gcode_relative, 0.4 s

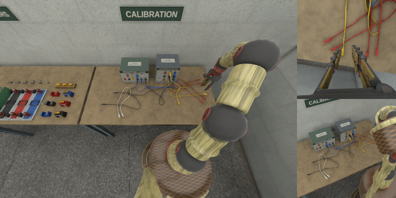R 539 -361 116, 0 0 -100, 99 12 0, 34. Base. Camera 42 181 926, 46 -4 -88, -10 -100 0

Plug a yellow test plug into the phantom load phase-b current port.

G91 G1 X-11.7 Y-37.3 Z-34.2 A0.6 B-0.3 C-7.6 S34.5
